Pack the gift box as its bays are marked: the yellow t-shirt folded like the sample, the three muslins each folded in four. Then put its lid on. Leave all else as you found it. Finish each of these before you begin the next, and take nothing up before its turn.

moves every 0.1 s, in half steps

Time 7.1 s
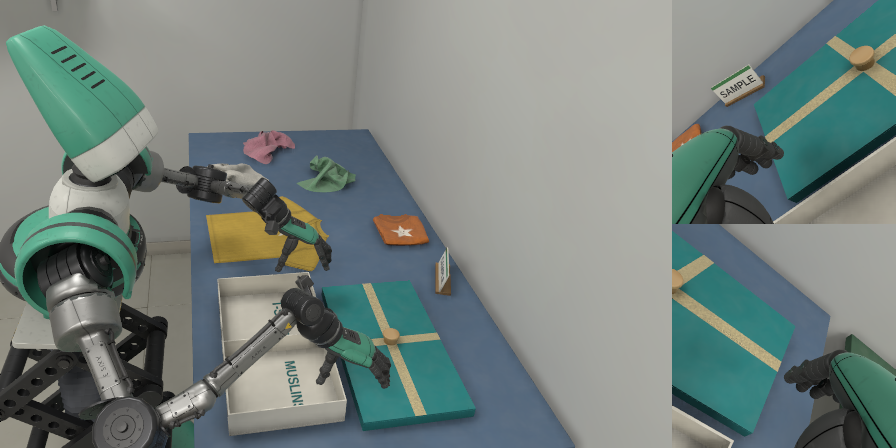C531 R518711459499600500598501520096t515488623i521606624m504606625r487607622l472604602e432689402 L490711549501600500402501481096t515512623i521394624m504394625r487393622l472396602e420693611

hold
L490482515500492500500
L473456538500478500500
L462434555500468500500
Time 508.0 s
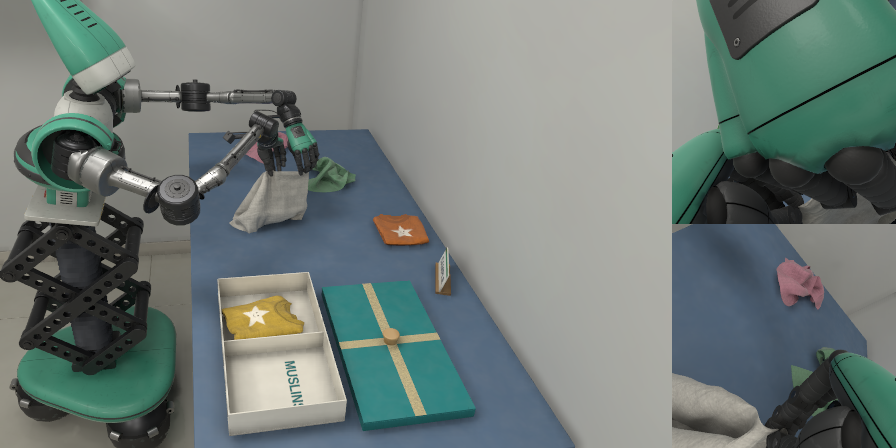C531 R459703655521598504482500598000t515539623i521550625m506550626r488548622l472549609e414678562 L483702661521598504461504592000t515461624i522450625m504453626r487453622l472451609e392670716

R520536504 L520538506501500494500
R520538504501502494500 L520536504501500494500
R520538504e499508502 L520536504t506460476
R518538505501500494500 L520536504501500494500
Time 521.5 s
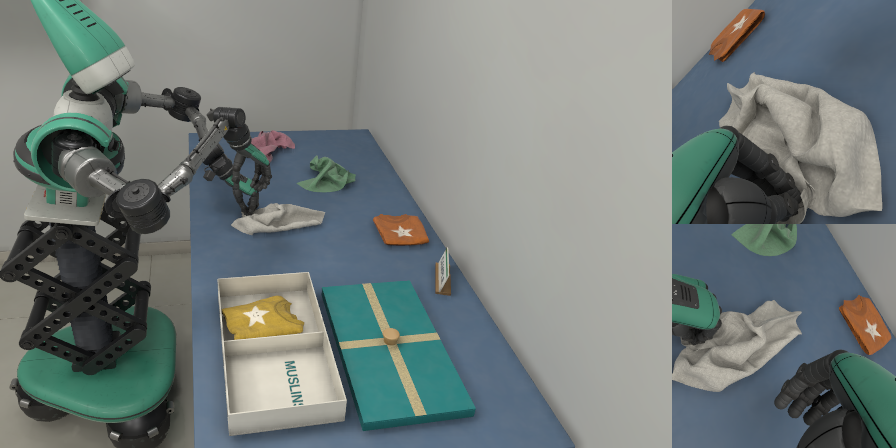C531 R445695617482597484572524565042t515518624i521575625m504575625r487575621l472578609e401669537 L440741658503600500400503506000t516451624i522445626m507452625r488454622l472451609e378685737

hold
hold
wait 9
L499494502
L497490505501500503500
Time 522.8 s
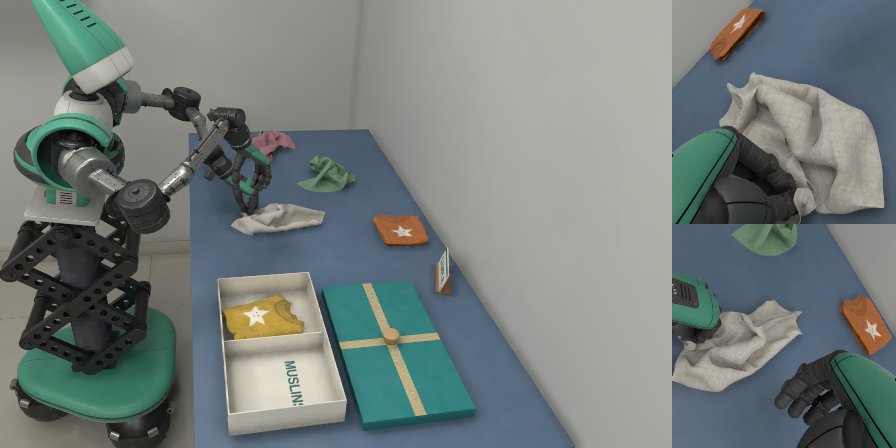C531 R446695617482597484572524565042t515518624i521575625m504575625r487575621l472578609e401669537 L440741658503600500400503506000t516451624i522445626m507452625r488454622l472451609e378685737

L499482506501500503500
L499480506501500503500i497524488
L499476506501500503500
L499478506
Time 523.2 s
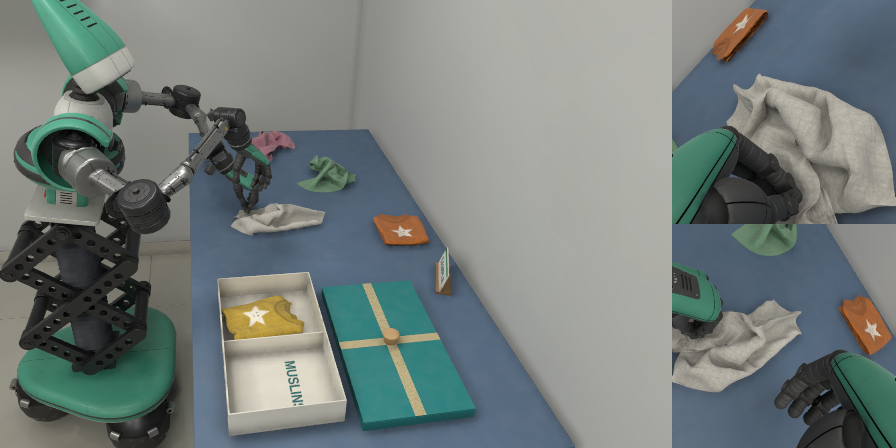C531 R446694617482597484572524565042t515518624i521575625m504575625r487575621l472578609e401669537 L440736659501600500400501506000t516451624i522445626m507452625r488454622l472451609e377683738

L499478506501500503500
L499480506
L500486504
L499494502t499507501i499501500m497497501r500496500l500496500
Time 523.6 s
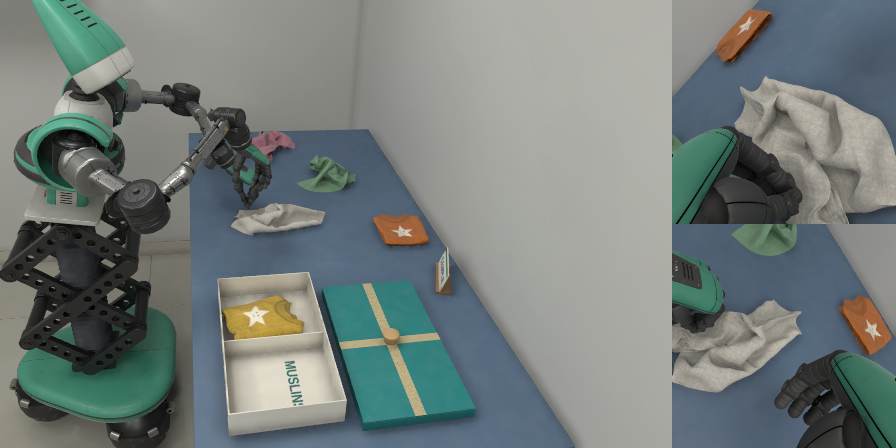C531 R446695617482597484572524565042t515518624i521575625m504575625r487575621l472578609e401669537 L440733660500600500400500506000t516451624i522445626m507452625r488453622l472451609e377681739

Lt498507500
Lt498507500i500501500m497496501
Lt500495497i500506498m499499500
Lt500497498i500504499m499499500
Lt500497499i499502499
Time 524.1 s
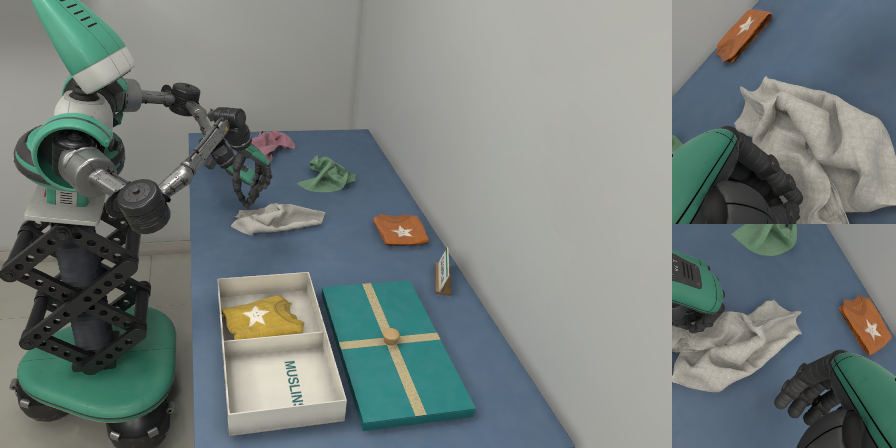C531 R446695617482597484572524565042t515518624i521575625m504575625r487575621l472578609e401669537 L440733660500600500400500506000t515455623i522446626m503450625r488450622l472448609e377681739

L501500498500498500500t500504500i500497500m499495501r499495500l499495501
L503500499500494500500t499517502i501486501m499483502r499483501l498487502
L504500497500492500500t500528501i501479501m500476501r500478501l499479501
L504500497500492500500t500526501i499481500m501482500r501478500l501478499
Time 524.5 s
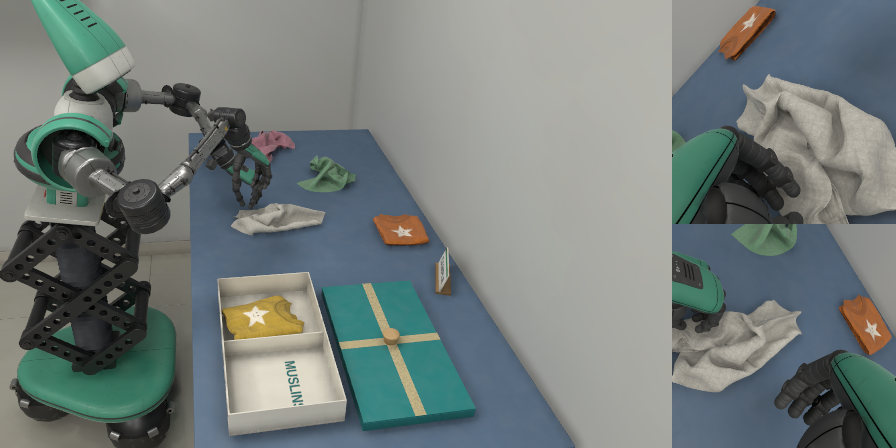C531 R446695617482597484572524565042t515518624i521575625m504575625r487575621l472578609e401669537 L440733660500600500400500503010t514464624i522438627m502440627r487440623l471439611e378681738

L504502497499494497500i499487499m502486499r501487499
L504502497499494497500t500506499m501493499r500493499l502492499
L504502497501494498500
L504500497500492500500i499500499
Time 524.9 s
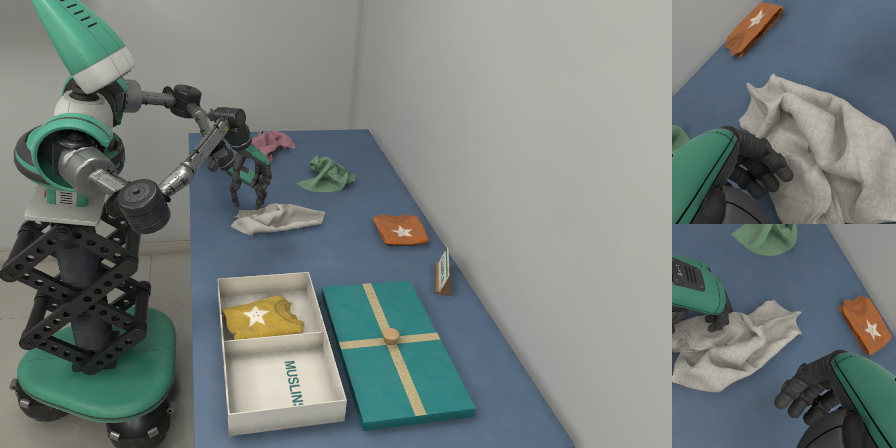C531 R446695617482597484572524565042t515518624i521575625m504575625r487575621l472578609e401669537 L441734660501600500400501498048t515485624i522422626m504422626r487422622l472420609e379682737

L504500497500492500500t500500501
L504500497499492497500t500500501
hold
hold
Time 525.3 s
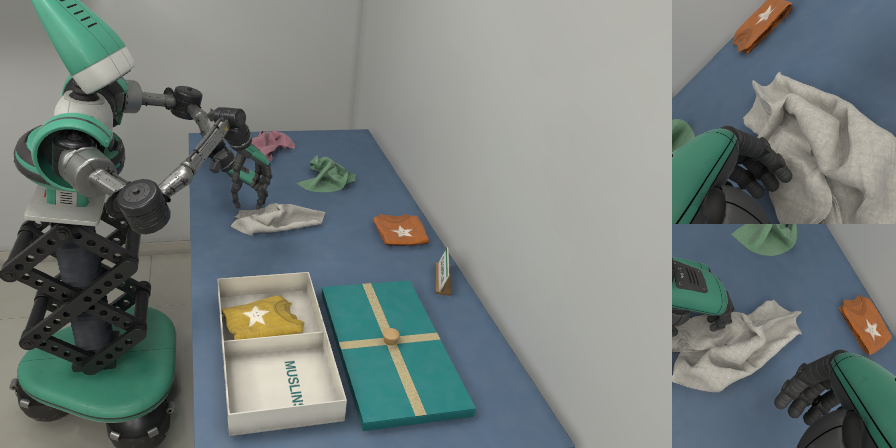C531 R446695617482597484572524565042t515518624i521575625m504575625r487575621l472578609e401669537 L442734659502600500400502493048t515485625i521422625m504422626r487422622l473420610e379683735

hold
L500512500
L500524500e502504496
L500532500
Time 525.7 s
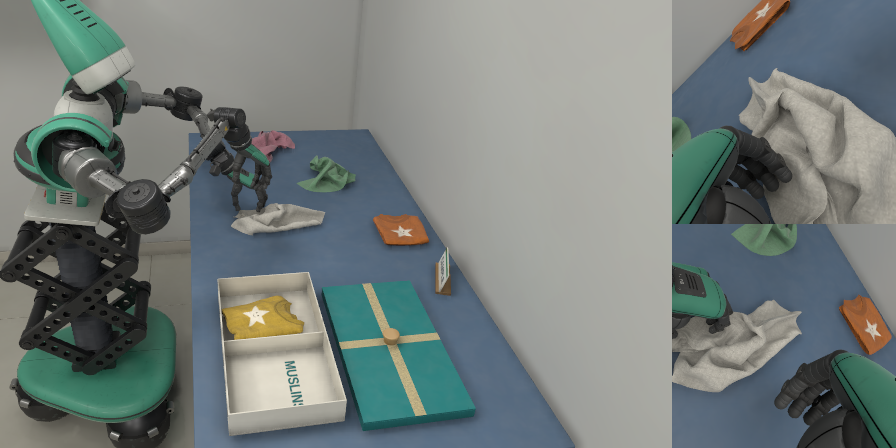C531 R446695617482597484572524565042t515518624i521575625m504575625r487575621l472578609e401669537 L442737659502600500400502493048t515485625i521422625m504422626r487422622l473420610e379683735

L500528500
L500520500
hold
hold
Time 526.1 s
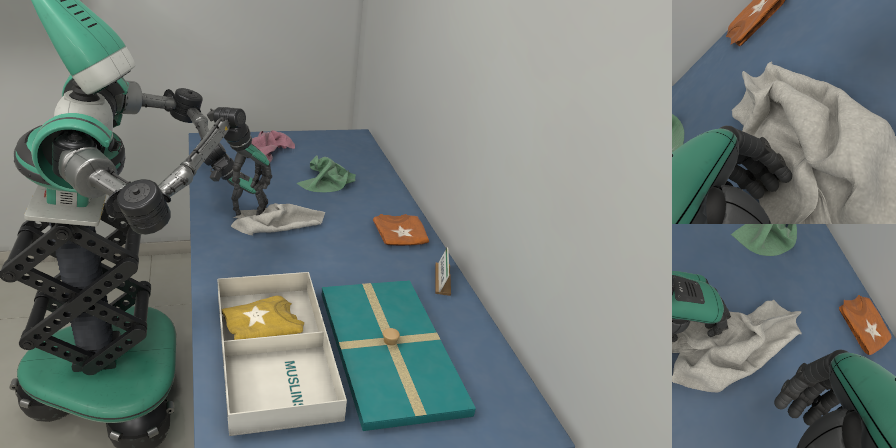C531 R446695617482597484572524565042t515518624i521575625m504575625r487575621l472578609e401669537 L442740659502600500400502493048t515485625i521422625m504422626r487421622l473420610e379685735

L500498500502502501500
hold
L500498500500500500500
L498500499
L498502499
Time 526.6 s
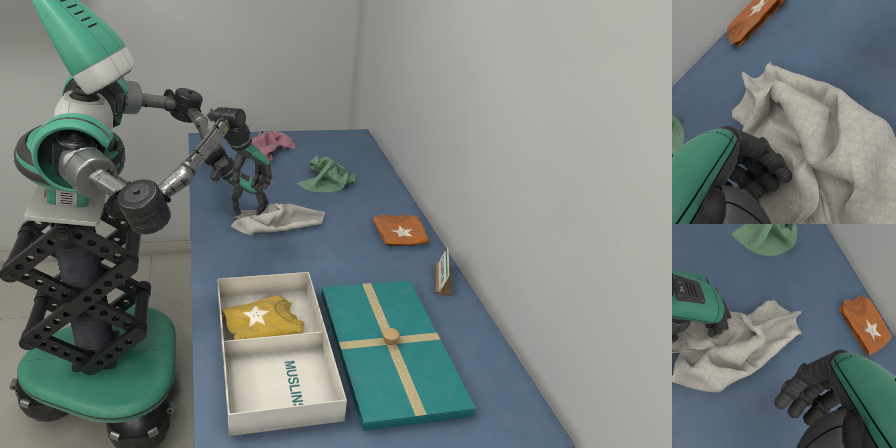C531 R446695617482597484572524565042t515518624i521575625m504575625r487575621l472578609e401669537 L442740659502600500400502494048t515485625i521422625m504422626r487421622l473420610e379685735

L500506500
L500508500
L500508500
L500508500
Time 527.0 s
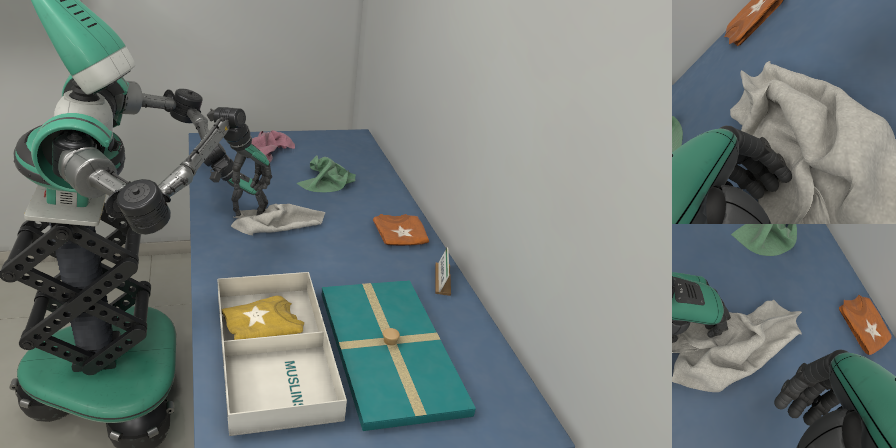C531 R446695617482597484572524565042t515518624i521575625m504575625r487575621l472578609e401669537 L442741659502600500400502494048t514485625i521422625m504422625r487421622l473420610e379685735

Li501499501m501500500
Lt501499500
hold
hold
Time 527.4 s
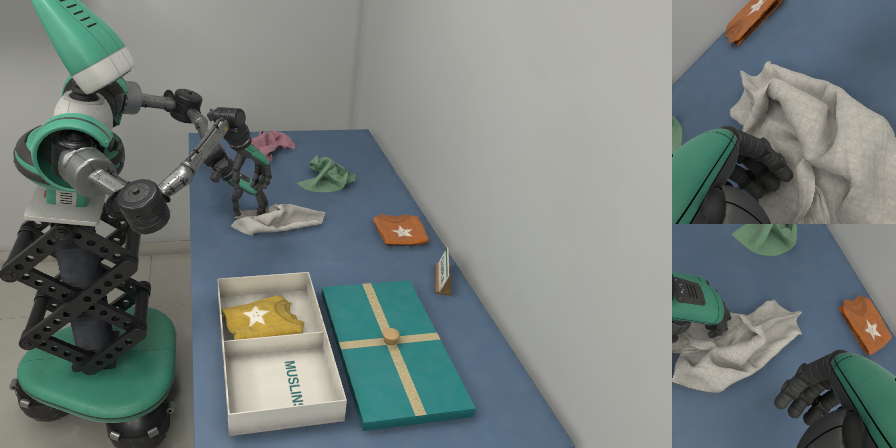C531 R445695617482597484572524565042t515518624i521575625m504575625r487575621l472578609e401669537 L442741659502600500400502494048t514485625i521422626m504422625r487421622l473420610e379685734

hold
L499508502499500502500
L500508500501500503500
L500508500501500503500t502499500i499500500
Lt502499499i499500499m499499500
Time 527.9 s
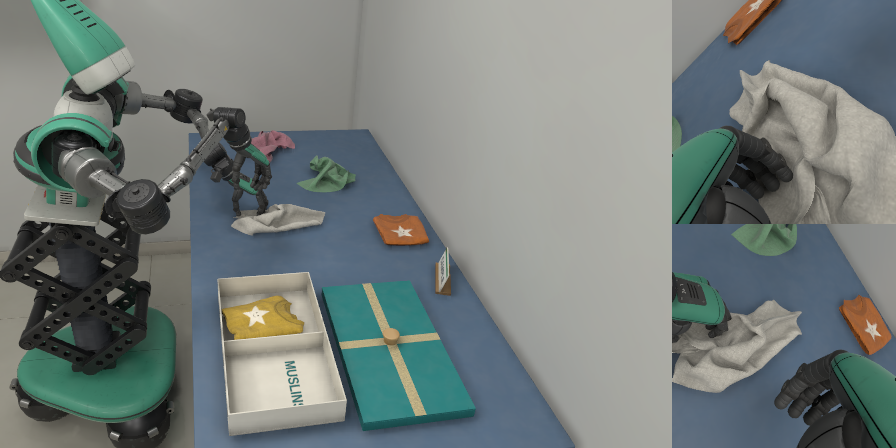C531 R445695617482597484572524565042t515518624i521575625m504575625r487575621l472578609e401669537 L442741659501600500400501494048t515485625i521422626m504422625r487421622l473420610e380685734

hold
L497506501
Lt500499500
hold
Lt499500501m500499501
L499506502
L499506502500500500500t499501501i500500501
L499508502m500499501
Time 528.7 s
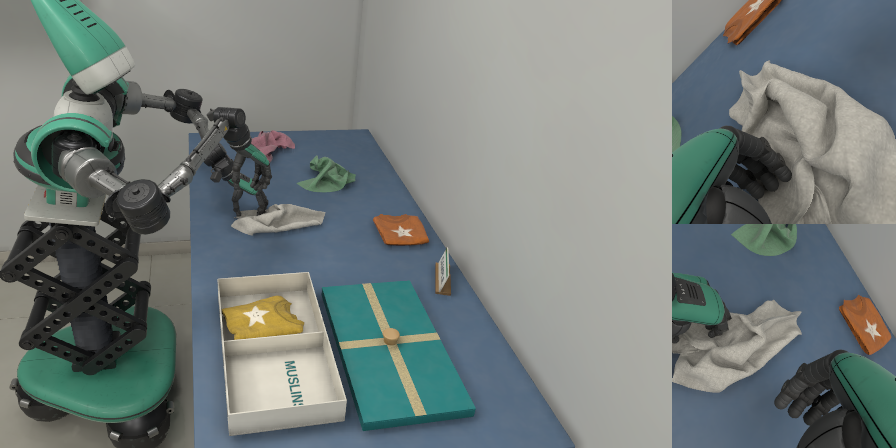C531 R446695617482597484572524565042t515518624i521575625m504575625r487575621l472578609e401669537 L442741659501600500400501494047t516484625i521421625m504422625r487421622l473420610e379685734

Lt498501500
hold
Lt498502500i501500500
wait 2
Lt500496500i500505500m500504501r500505500l500503500
Lt500495500i500506500m500505500
Lm500505500r500506500l500503500
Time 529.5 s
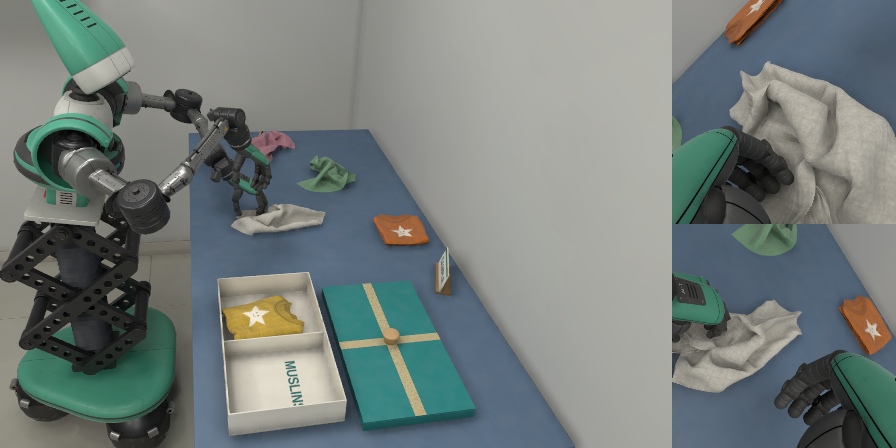C531 R445695617482597484572524565042t515518624i521575625m504575625r487575621l472578609e401669537 L442741659501600500400501494041t515482625i521426626m504425625r487426622l473422610e379685734

L497508501t500495500i500506500m500505500r500506500l500504500
Li500506500m500505500r500506500
Lt500495500i500506500m500505500r500506500l500504500
L499506502t500495500i500507500m500505500r500506500l500504500
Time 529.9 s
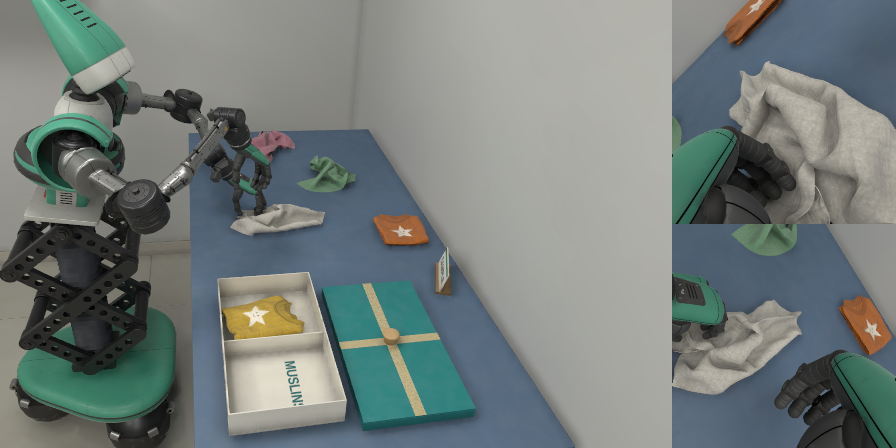C531 R446695617482597484572524565042t515518624i521575625m504575625r487575621l472578609e401669537 L442741659501600500400501494032t515478625i521432626m504431625r487433622l473427610e379685734

Lt500495500i500507500m500505500r500506500l500504500
L499508502t500495500i500507500m500505500r500506500l500504500
Lt500494499i500507499m500505500r500506500l500505500
Lt500494499i500507499m500505500r500506499l500505500
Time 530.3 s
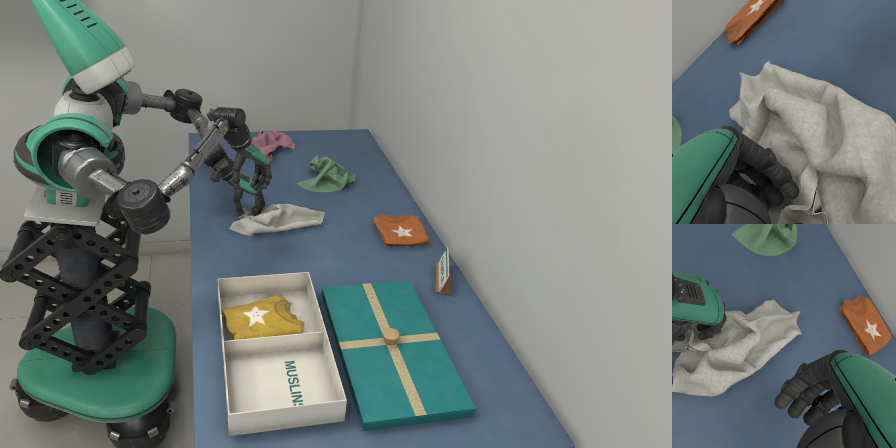C531 R446695617482597484572524565042t515518624i521575625m504575625r487575621l472578609e401669537 L442741659501600500400501494019t515473624i521440625m504438625r487440622l472432610e379685734

Lt500495500i500506500m500505500r500506499l500506500
Lt500496500i500505500m500504500r500506500l500506500
Lt500496500i500505500m500504500r500505500l500506500
Lt500495500i500506500m500504500r500505500l500506500
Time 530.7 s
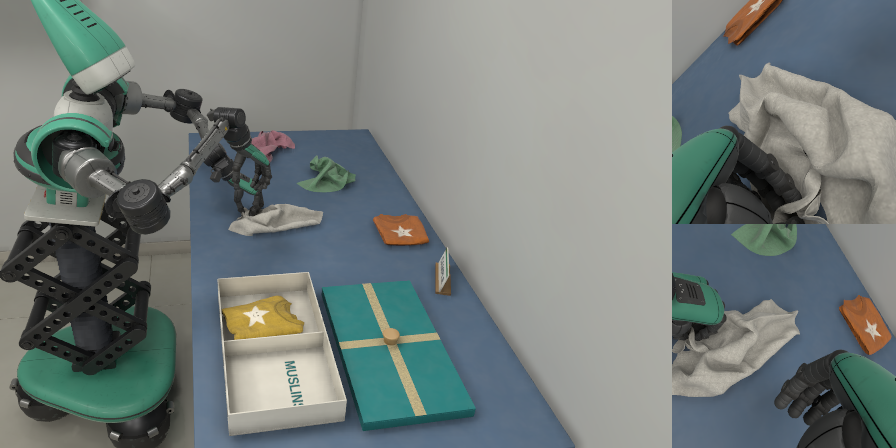C531 R446695617482597484572524565042t515518624i521575625m504575625r487575621l472578609e401669537 L442741659501600500400501494009t514469624i521446625m504443625r487446622l472439610e379685734

Lm500504500r500506500l500506500
Lt501495500i500506499m500504500r500505500l500506500
Lt501495500m500504500l500506500
Lt501494500m500504501l500506500
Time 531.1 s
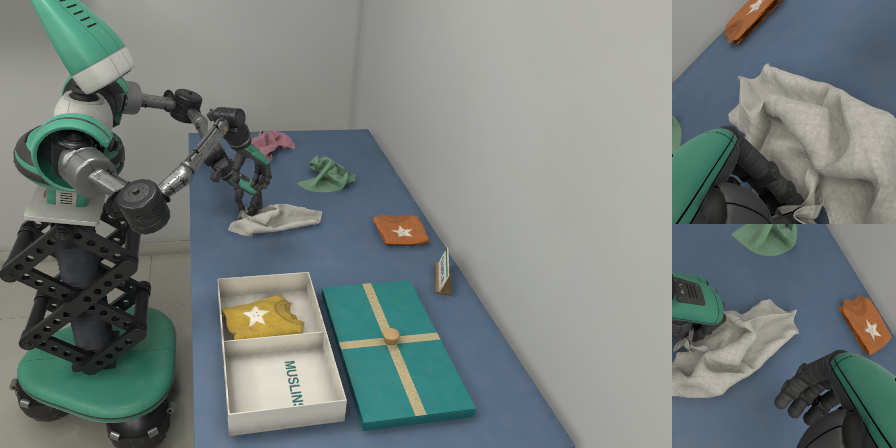C531 R445694617482597484572524565042t515518624i521575625m504575625r487575621l472578609e401669537 L442741659501600500400501494001t514465625i522451625m504448625r487452622l472447610e379685734

Lt501499500m500504500l501505499
Lm500505500
Lt502485495i498508497m500503498
Lt504469487i498515493m501506496
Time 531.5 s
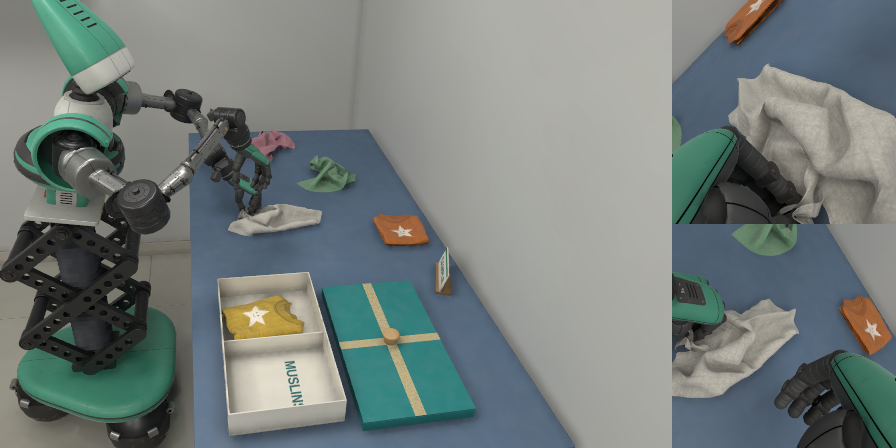C531 R446695617482597484572524565042t515518624i521575625m504575625r487575621l472578609e401669537 L442741659501600500400501494000t514464625i521451625m504451625r487453622l473451609e379685734

Lt506457477i497522489m501509494
Lt507458476i498524488
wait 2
Lt507460477
L500508500
hold
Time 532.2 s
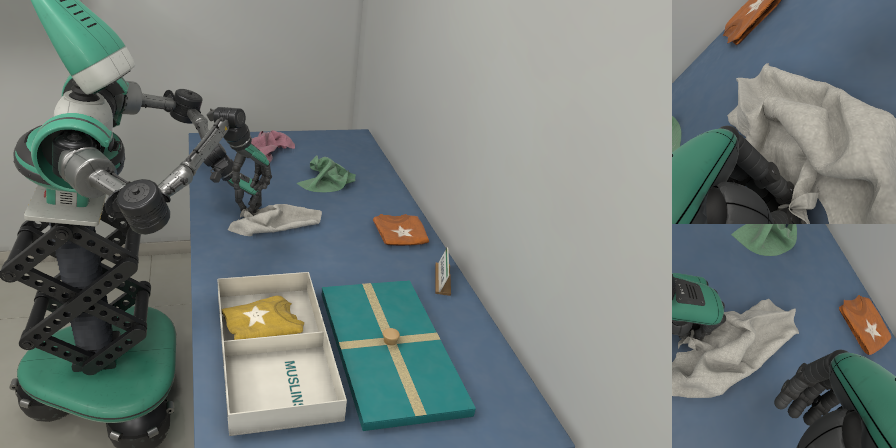C531 R446695617482597484572524565042t515518624i521575625m504575625r487575621l472578609e401669537 L442741659501600500400501494000t514461624i522450626m503451624r487453622l473451609e379685734

hold
L499508502
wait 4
Lt507460477
hold
hold
hold
R502502501t500497500i500503500m500503500r500503500l500503500 L500496504500502500500
R502506501501500498500 L498486508500504500500
R500510500 L499476511499506502500m502510494
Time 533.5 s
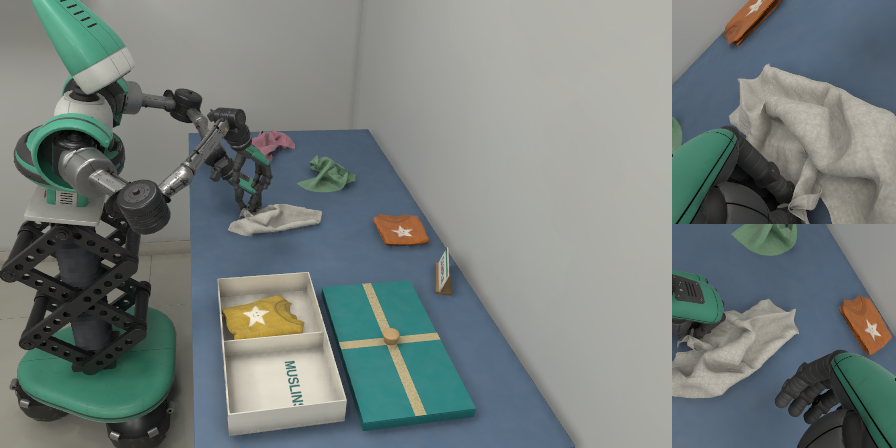C531 R446695617482597484573524565046t515516624i521577625m504577625r487578621l472580609e401669537 L442740660501600500400501495000t514461624i522450626m503450625r487453622l473451609e379685735

R498508499504500497500 L497472510499508502500
R498508499 L497472510500508500500
R500508500502500496500 L496474512500508500500m500511494
R498512504501502498500 L496478520499514502500
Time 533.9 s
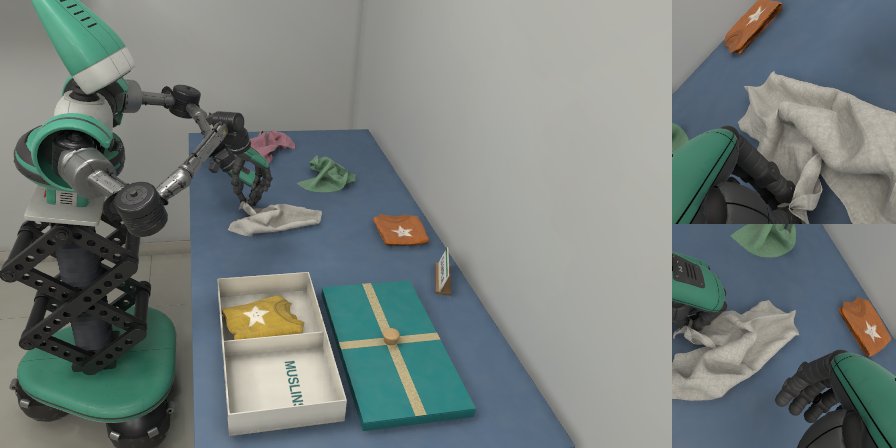C531 R446697617484598486573521565048t515515624i521578625m504578625r487578621l472581609e400670536 L441735662501600500400501500000t515460624i522450626m504450625r487453622l473451609e377682738

R496516507501502498500 L493484530499522502500
R494518508501502498500 L491488538500528500500
R494518508502502496500 L491488538500530500500e462480541
R494518508 L492488536500528500500e464478538
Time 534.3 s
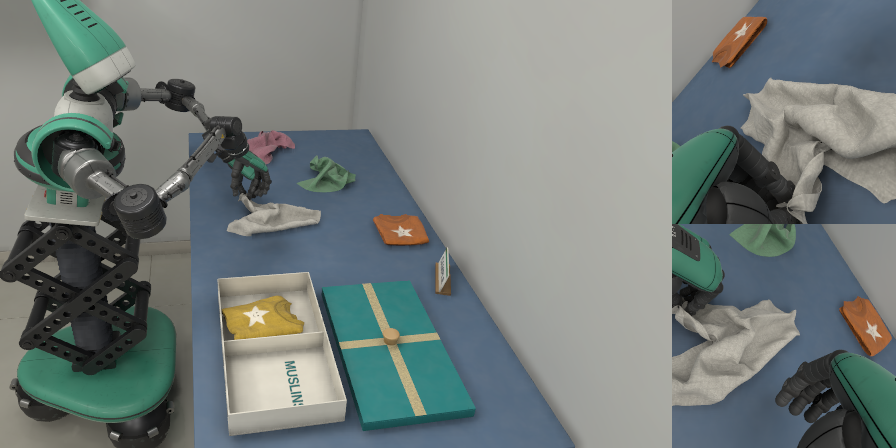C531 R445700619486598487574519564048t515515624i521578625m504578625r487578621l472581609e399671535 L440732668500600500402500518000t514460624i522450626m502451624r487453622l473451609e371679746

R494518508503502499500 L490488536500528500500
R495520509503504499500 L490488536500528500500
R495518509 L491488538500528500500
R494518511501504498500 L490494540500524500500
